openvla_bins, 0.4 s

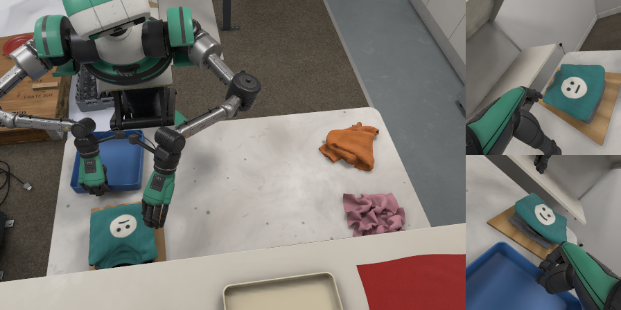R -421 110 1167, -2 54 84, 14 84 -53, 0, tips 15 36 124, 20 51 126, 4 50 125, -12 49 122, -27 48 109. L -214 142 1013, -1 53 85, 36 -79 50, 96, tips 15 12 123, 21 -106 124, 4 -107 125, -12 -107 122, -28 -104 102. Base. Camera 1093, 2 -53 -85

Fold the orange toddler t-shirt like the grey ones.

128 128 128 128 128 128 22 128 122 128 128 136 129 128 135 128 128 133 127 127 135 128 128 128 128 128 128 128 255 128 128 128 128 128 128 128 128 128 128 128 128 128 128 128 128 128 128
